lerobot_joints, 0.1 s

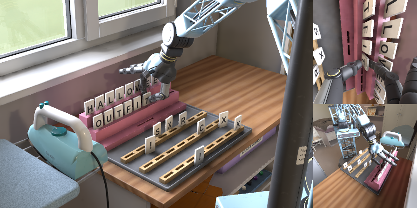R joints -2 43 18 89 -2 26 -24, 877 252 115, 34 28 -90, 71 55 44, 15, tips 0 -20 175, 30 127 155, 0 18 180, -30 127 155. Torso joints 425. Camera -621 545 823, 88 -19 -44, -20 -98 2
{"j1.pos": -1.6, "j2.pos": 43.0, "j3.pos": 17.9, "j4.pos": 88.6, "j5.pos": -1.6, "j6.pos": 26.2, "j7.pos": -23.9, "grip.pos": 10, "thumb_x.pos": 0.0, "thumb_y.pos": -20.0, "thumb_z.pos": 175.2, "index_x.pos": 30.3, "index_y.pos": 126.9, "index_z.pos": 154.9, "middle_x.pos": 0.0, "middle_y.pos": 18.3, "middle_z.pos": 180.4, "ring_x.pos": -30.3, "ring_y.pos": 126.9, "ring_z.pos": 154.9, "t1.pos": 425.2}

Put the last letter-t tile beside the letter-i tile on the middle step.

{"j1.pos": -1.6, "j2.pos": 43.0, "j3.pos": 17.9, "j4.pos": 88.6, "j5.pos": -1.6, "j6.pos": 26.2, "j7.pos": -23.9, "grip.pos": 0, "thumb_x.pos": 0.0, "thumb_y.pos": -19.6, "thumb_z.pos": 175.4, "index_x.pos": 30.3, "index_y.pos": 127.5, "index_z.pos": 154.3, "middle_x.pos": 0.0, "middle_y.pos": 12.6, "middle_z.pos": 178.9, "ring_x.pos": -30.3, "ring_y.pos": 127.5, "ring_z.pos": 154.3, "t1.pos": 425.2}
